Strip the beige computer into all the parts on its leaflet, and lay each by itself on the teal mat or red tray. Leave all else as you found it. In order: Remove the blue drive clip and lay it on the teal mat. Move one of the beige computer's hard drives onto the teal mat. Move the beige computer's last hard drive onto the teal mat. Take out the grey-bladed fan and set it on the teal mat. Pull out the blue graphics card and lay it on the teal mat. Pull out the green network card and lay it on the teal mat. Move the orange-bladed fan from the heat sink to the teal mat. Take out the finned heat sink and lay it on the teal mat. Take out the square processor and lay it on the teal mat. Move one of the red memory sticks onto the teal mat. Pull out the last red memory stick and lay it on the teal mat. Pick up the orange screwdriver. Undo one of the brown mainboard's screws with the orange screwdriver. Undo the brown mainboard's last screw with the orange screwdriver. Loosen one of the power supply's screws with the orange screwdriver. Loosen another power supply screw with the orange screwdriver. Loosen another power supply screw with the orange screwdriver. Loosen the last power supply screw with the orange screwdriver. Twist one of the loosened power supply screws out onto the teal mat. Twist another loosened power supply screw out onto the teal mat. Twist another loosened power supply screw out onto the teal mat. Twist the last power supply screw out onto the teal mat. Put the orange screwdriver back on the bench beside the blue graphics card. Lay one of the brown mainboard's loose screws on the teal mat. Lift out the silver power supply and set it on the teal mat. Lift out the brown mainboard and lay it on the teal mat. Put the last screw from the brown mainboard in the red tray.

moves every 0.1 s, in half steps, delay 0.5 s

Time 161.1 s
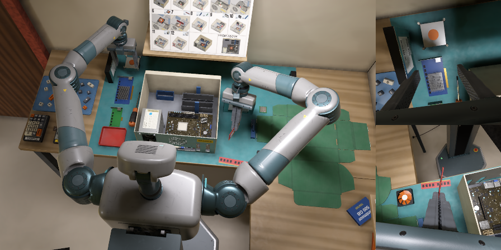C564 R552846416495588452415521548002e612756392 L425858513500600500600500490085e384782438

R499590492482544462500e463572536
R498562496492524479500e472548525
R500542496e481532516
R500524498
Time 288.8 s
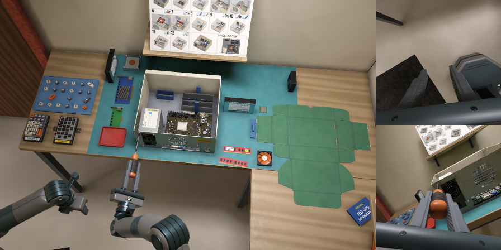C564 R444850382512498599585552491029e487785296 L389865335500600500597500477050e319822296

R502500502487500365500e502498500
R502500500487500365500e500496498
R502500500485500365500e502496498
R502500500485500365500e506500501
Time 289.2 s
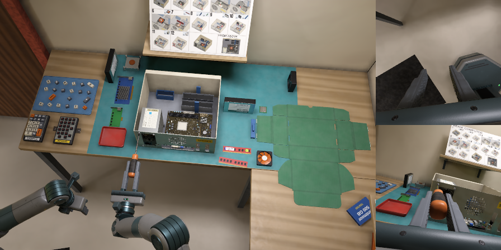C564 R444850382510497600598482490029e487785296 L389865335500600500597500477050e319822296

R502500500487500365500e504498500
R504500500487500367500e502498498
R504500500486500369500e500498498
R504500500488500391500e498496496
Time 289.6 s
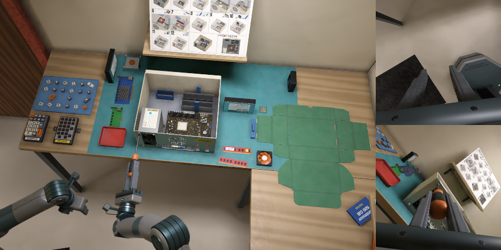C564 R444850382508498600560421494029e488784295 L389865335500600500597500477050e319822296

R504498500492500428500
hold
hold
hold
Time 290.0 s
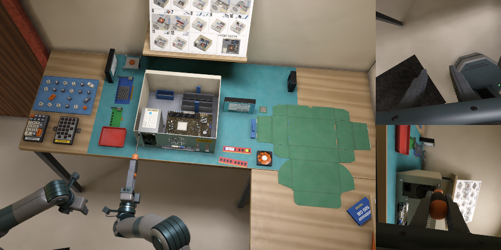C564 R444850382507500600492400500029e488783295 L389865335500600500597500477050e319822296

hold
R502498500500502498500
hold
hold
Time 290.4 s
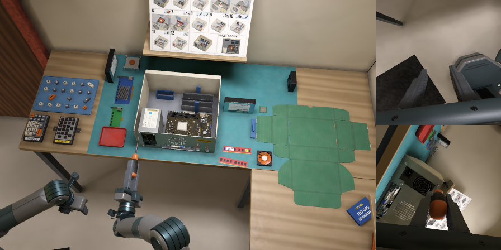C564 R444850382507501600455411504029e488782294 L389865335500600500597500477050e319822296

hold
R503498492e511508509
R502498486501500506500e526516521
R502498484504500540500e555536544
R501496488509500580500e573556560
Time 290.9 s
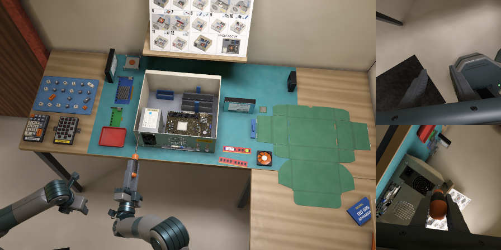C564 R444850382507501600454411504029e487782293 L389865335500600500597500477050e319822296

R501496494512500611500
R502496498514502625500e571574561
R502494498515502633500
R504494498515502641500
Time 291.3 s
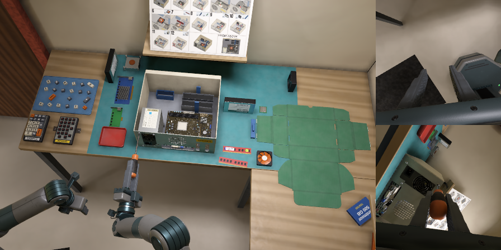C564 R444850382508502600454411505029e488783294 L389865335500600500597500477050e319823296

R504494498516500647500
R506494499516500651500
R506494499519502653500
R506496499519502653500e536596534
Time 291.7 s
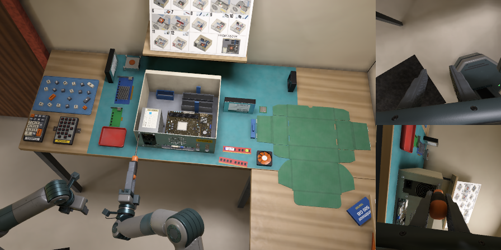C564 R444850381507501600502400501029e500792303 L389865335500600500597500477050e319822295

R506496497519502653500e518562520
R506496497517502653500e507530509
R504496498517500653500e503520506
R504498498517500653500e498514504
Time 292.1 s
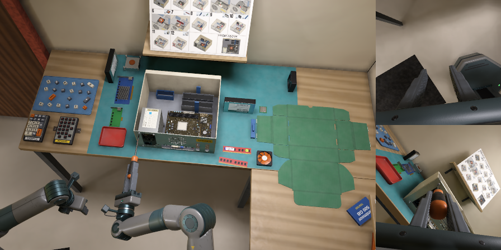C564 R443850380508499600572431494029e511806312 L389865335500600500597500477050e319823295

R504498498517500653500e500516504
R502500498517500653500e500514504
R502500498515500653500e504514504
R502498498515500655500e504516504
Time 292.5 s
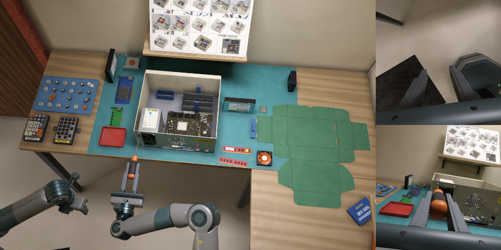C564 R444850381511498599599508490029e515818316 L389865335500600500597500477050e319823295

R504498498515500655500e506514503
R502498498517502655500e506512503
R502498500517502653500e506512503
R502500502517502653500e506506501
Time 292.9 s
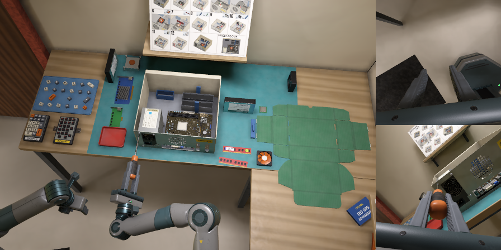C564 R444850381512499599560580493029e515820317 L389865335500600500597500477050e319823295

R503500508517500653500e508506501
R503500512517500653500e508498499
R503498512512500611500e502482496
R503496508503500524500e480442484
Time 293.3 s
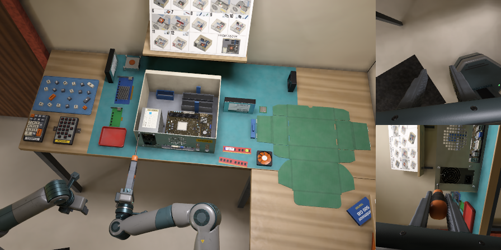C564 R444850381512501599480598501029e517822317 L389865335500600500597500477050e319822295

R502496504495502438500e455410473
R502496504489500382500
R502496504486500357500
R504496504486498349500e424394448
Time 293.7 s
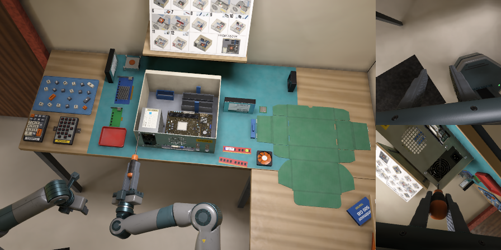C564 R444850382511503599414551508029e518823318 L389865335500600500597500477050e319822295

R504496502485498345500
R504496502485498345500
R504496502485498347500e406418432
R502496502486498353500
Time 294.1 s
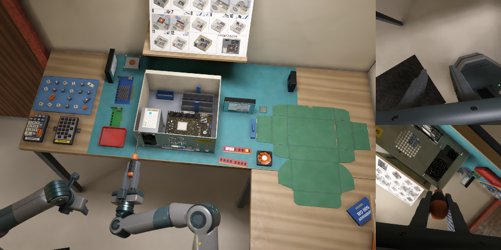C564 R444850382511503599418556508029e513811314 L389865335500600500597500477050e319822295

R502496502486498357500e428452449
R502496502487498361500e459476472
R502496502487498363500e476490486
R502496502487498365500e487498493
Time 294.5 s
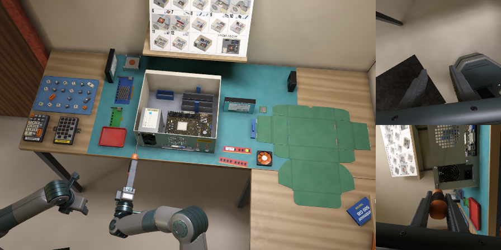C564 R444850382513501599485599501029e501795306 L389865335500600500597500477050e319822295

R500496502487500365500e496500498
R500496502487500365500e500502500
R500498502487500363500e498502500
R500498502487498363500e502500502
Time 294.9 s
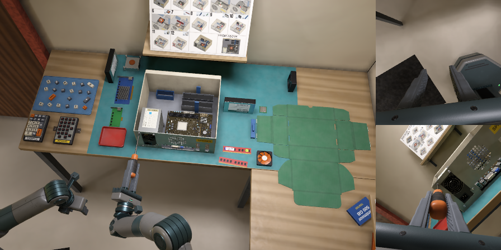C564 R444850382512499599559581493029e489786297 L389865335500600500597500477050e319822296

R500498502487500363500e504500504
R500498502487500365500e509502505
R502500502487500365500e502498500
R502500502487500365500e504498500
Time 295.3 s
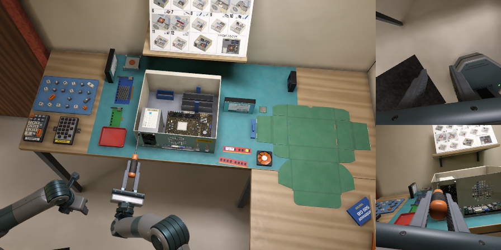C564 R444850382511498599597521490029e487785296 L389865335500600500597500477050e319822296

R502500502487500365500e504498500
R502500502487500365500e508500503
R502500502485500365500e500496496
R502500502485500365500e498494496
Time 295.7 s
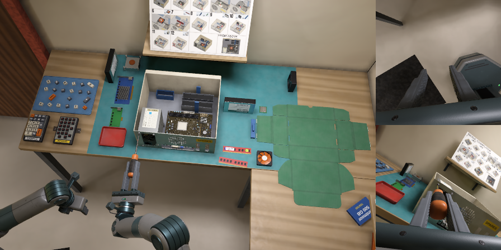C564 R444850382509498600586449491029e487785296 L389865335500600500597500477050e319822296

R504500502486500371500e498496496
R504500502489500403500
hold
R504498502497500474500
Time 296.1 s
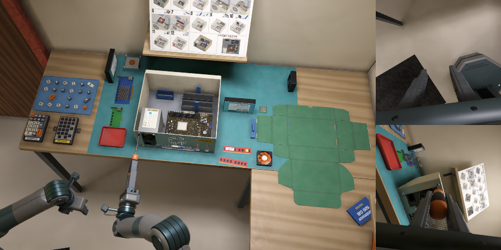C564 R444850382508499600530405497029e488784295 L389865335500600500597500477050e319823296

hold
hold
hold
R501500490500500502500e520514518
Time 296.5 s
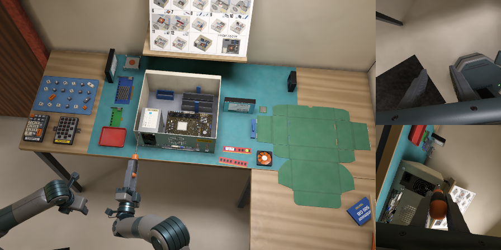C564 R444850382507501600464407503029e487783294 L389865335500600500597500477050e319822296

R502500480502500514500e537524530
R501506474503502546500e555542546
R503510474507502580500e565558557
R506518481510502608500
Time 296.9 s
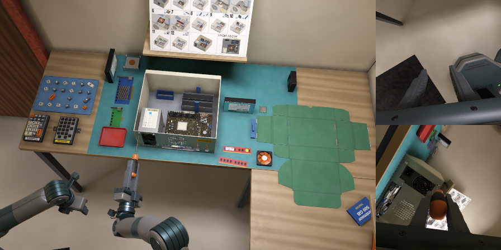C564 R444850382507501600454411504029e487782293 L389865335500600500597500477050e319822296

R507524487511502621500e563582564
R507526489512504631500e561590562
R507528491511504638500e565606561
R509528491511504642500e569622561
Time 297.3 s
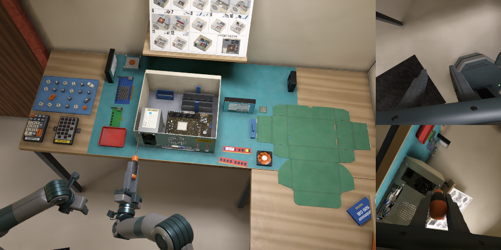C564 R444851380507502600461408505029e492785297 L389865335500600500597500477050e319823296

R509530493512504644500e569634557
R509530493514504645500e555628546
R507530493514504645500e534596531
R505530493514504645500e512558517
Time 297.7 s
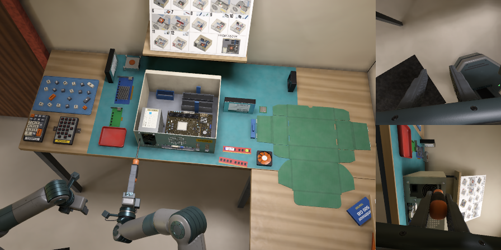C564 R444854378508502600522402500029e502796306 L389865335500600500597500477050e319823295

R503530494514504645500e499530508
R504532496514504645500e492518505
R504532496514504645500e488514503
R502532496512504646500e484512502
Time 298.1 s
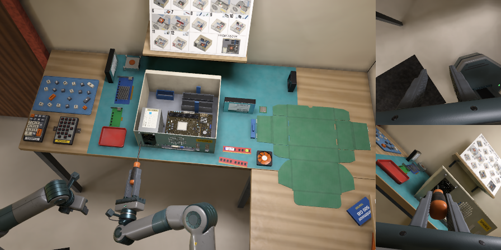C564 R445859377509503600584446494029e513815315 L389865335500600500597500477050e319823295

R499532494512504646500e482512502
R497532494512504646500e482514502
R497532494514504645500e480514502
R498532496514504645500e480518502
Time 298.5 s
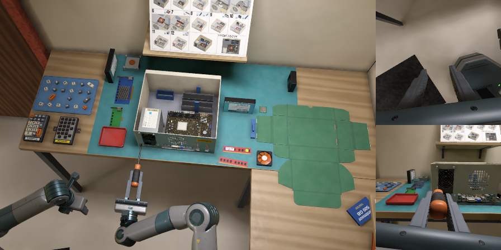C564 R446865376509502600597523491029e514823318 L389865335500600500597500477050e319822295

R498530496514506645500e480518502
R495530494514506645500e480516502
R497530492514506645500e480520502
R497530492514504645500e482518502
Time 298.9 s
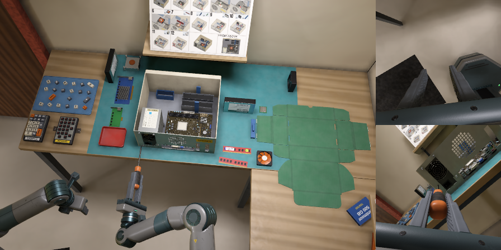C564 R445870376509503600551586493029e511825318 L389865335500600500597500477050e319822295

R497532492514504645500e482520502
R497534492515504635500e482520502
R499538492513504619500e476522501
R499530492509504585500e480516500
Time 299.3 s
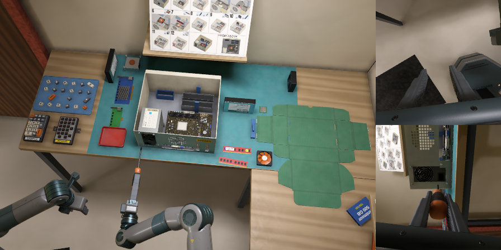C564 R445875376510503599475597500029e508827318 L389865335500600500597500477050e319823295

Re490514501
hold
hold
hold
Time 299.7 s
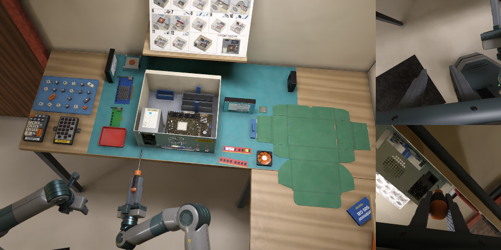C564 R444881375510503599414551507029e506830319 L389865335500600500597500477050e319822295

R502498498500500502500
hold
R502498500500500502500
R499496506502500522500e494500499
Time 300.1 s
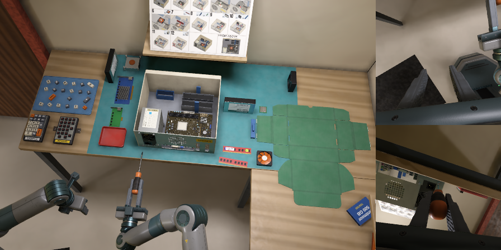C564 R444885374510503599402516510029e504832319 L389865335500600500597500477050e319822295

R496496515505502546500e494498499
R496496523507502568500e494496499
R499498528509502580500e496494498
R503498528509500584500e502496500
R503496526509500584500e504494500
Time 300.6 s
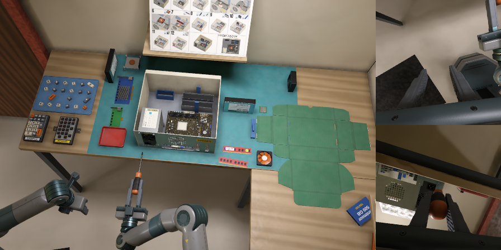C564 R444885374510503599402514510029e504832319 L389865335500600500597500477050e319822295

R504496520507500564500e504494500
Re496494498
R503496510
R503496512
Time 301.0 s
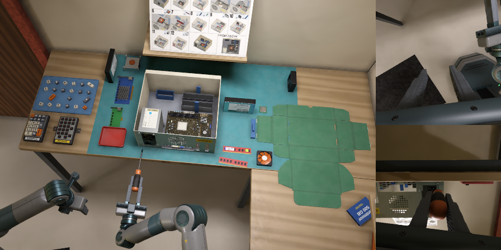C564 R443885378510503599403479511029e503831318 L389865335500600500597500477050e319822295

R503496512
R503498508500500498500
R503500506496500462500
R503500506491500415500e444444480
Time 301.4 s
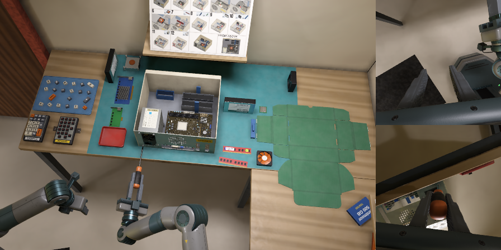C564 R443885381509503600415449509029e504830318 L389865335500600500597500477050e319822295

R503500506486498373500
R504500504484498351500e401412456
R504498504484498349500
R504498502484498353500e413442457
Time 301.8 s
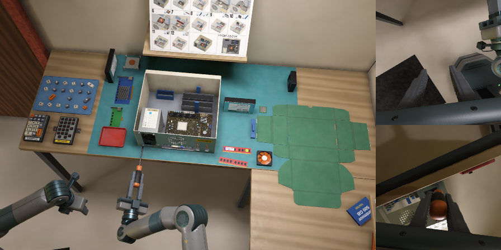C564 R443885382509503600415449510029e503830318 L389865335500600500597500477050e319822295

R504496504485496359500e447470474
R504496504485496363500e479492490
R504496504485496365500e496506500
R504496504487496365500e500510504
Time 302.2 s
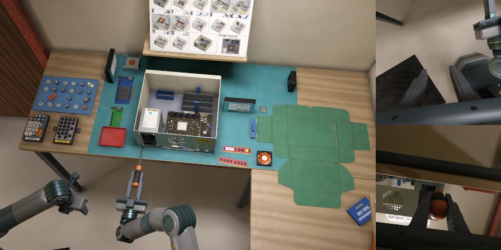C564 R443885383512503599401511512029e493820314 L389865335500600500597500477050e319823295

R502496504485496365500e502508504
R500496504485498365500e502508504
R500496504485498365500e502504502
R500496504485496365500e500506502
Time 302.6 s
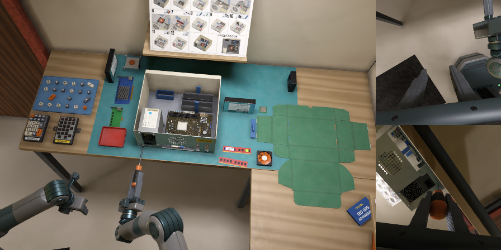C564 R444885383514502599437577507029e482813309 L389865335500600500597500477050e319822296

R500496504485496363500e502504502
R500496504485496361500e504502502
R500498504485498363500e504502502
R498498504485498363500e504500502
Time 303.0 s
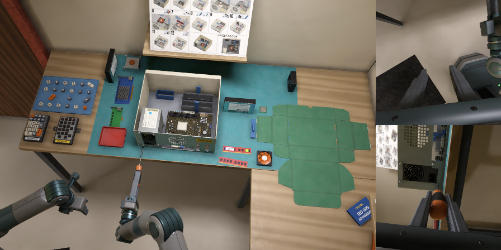C564 R444885383514500599504600500029e482814309 L389865335500600500597500477050e319822296

R498498504483498365500e504498502
R498498504483498365500e506498501
R500500504483498365500e506496501
R500500504483498365500e506496501
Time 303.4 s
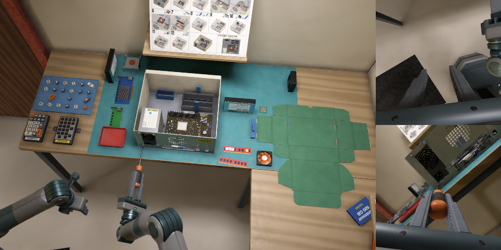C564 R444884382513498599571570493029e481814309 L389865335500600500597500477050e319823296

R500500504483498365500e506496501
R500500504483498365500e508496501
R500500504485498365500e504496500
R500502504485498365500e504496500
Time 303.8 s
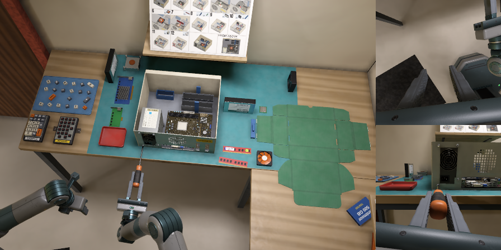C564 R444884383511497599599504489029e481814309 L389865335500600500597500477050e319822296

R500500504485500365500e504496500
R502500504485500365500e504496500
R502500504485500365500e504496500
R502500504485500365500e502496500
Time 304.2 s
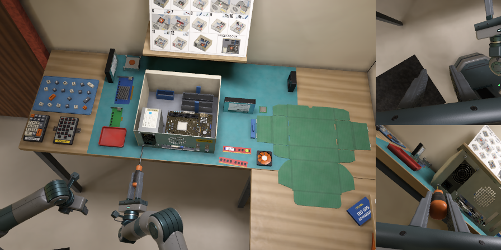C564 R443884383509498600577436492029e482813309 L389865335500600500597500477050e319822296

R502500504488500387500e506500503
R502500504492500426500
R504498504496500462500
R504498504
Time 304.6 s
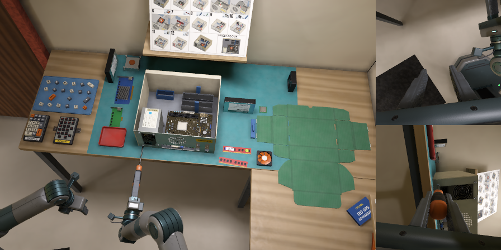C564 R443884383508500600514401499029e482812309 L389865335500600500597500477050e319823296

hold
hold
hold
R503498494500498500500e513508507
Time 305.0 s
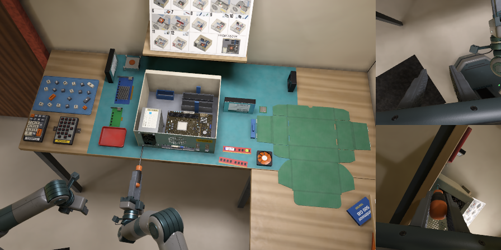C564 R443885383508502600460409505029e482811309 L389865335500600500597500477050e319822296

R502498486501498508500e530516515
R502498484505498544500e560542532
R500496486510500587500e581568543
R501494492513500621500e596588548
R504494498515500637500e583586539
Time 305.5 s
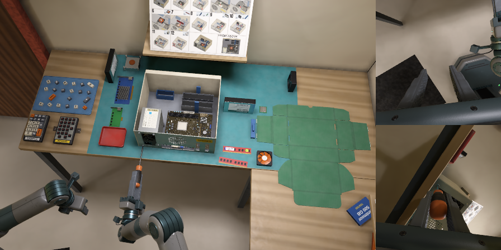C564 R443885383508502600456410505029e482811309 L389865335500600500597500477050e319822296

R504494498518500643500e551564525
R504494498518500645500e521538512
R502494498518502647500e505522506
R504496498516502649500e496516502
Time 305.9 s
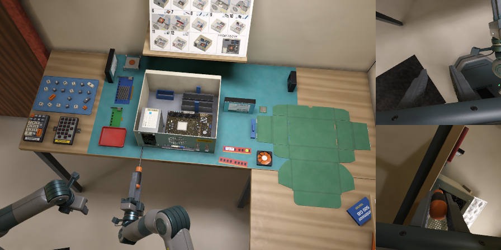C564 R443885381507502600473404504029e490816312 L389865335500600500597500477050e319822296

R504496498516500651500e496516502
R504496498517500653500e498514502
R504496498517500653500e498514502
R504498498517500653500e498514502
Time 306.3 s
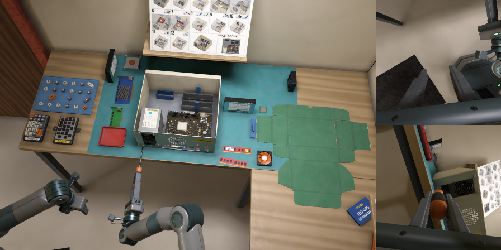C564 R443884381507499600547412496029e500826317 L389865335500600500597500477050e319822295

R504498498517500653500e504516504
R504500498517500653500e506516503
R504498498517500653500e508514503
R504498498517500655500e508512503
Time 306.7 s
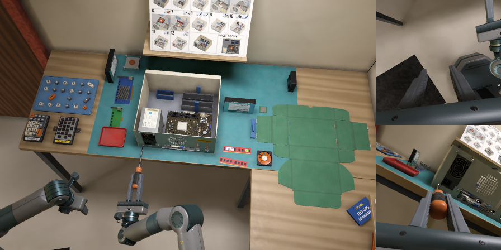C564 R443884381509497600596475490029e499829318 L389865335500600500597500477050e319822295

R502498498517500655500e508512503
R502500498517500653500e508512503
R502500498517500653500e510512503
R502500500517500653500e514504502
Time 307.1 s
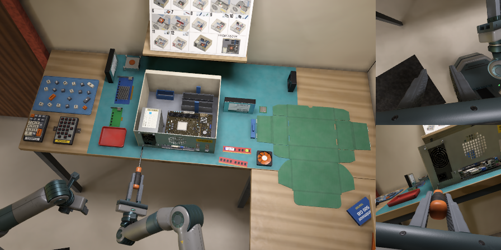C564 R444884381512497599583555491029e500831318 L389865335500600500597500477050e319822295

R502498502517500653500e514504502
R502498504517500653500e510500501
R501498508517500653500e510498501
R501498512516500649500e506492499
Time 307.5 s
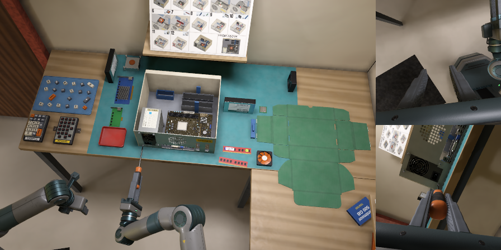C564 R444884381514500599514599498029e501832318 L389865335500600500597500477050e319822295

R501498512510500591500e485470494
R503498508500500502500e452442483
R502496504494500422500e423424472
R502496502488500375500
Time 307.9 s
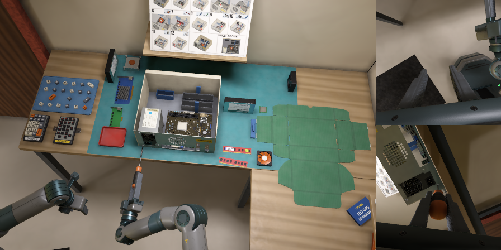C564 R444885381513502599436576507029e504833319 L389865335500600500597500477050e319822295

R502496502487500359500
R504496502486498357500
R504494502485498359500e421454462
R504494502485498363500e453476477
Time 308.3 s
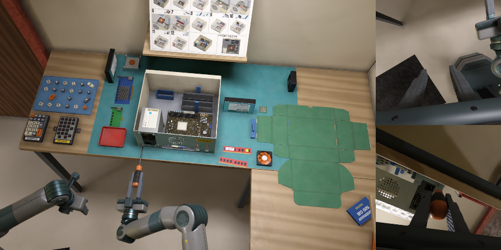C564 R444885382511504599405530509029e502829318 L389865335500600500597500477050e319822295

R502494502485498363500e477494490
R502496502487498365500e492506499
R502496502487498365500e498508502
R500496502487500365500e502508504
